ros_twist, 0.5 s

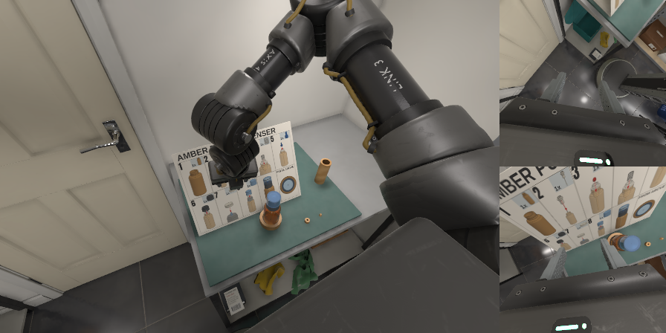R 485 -181 264, 40 -11 -91, -26 -97 0, 64. L 456 327 315, 19 -42 -89, -92 -40 0, 62. Base. Head -29 47. Camera 120 -38 737, 60 -33 -73, -48 -88 0

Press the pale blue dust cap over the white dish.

finished: true
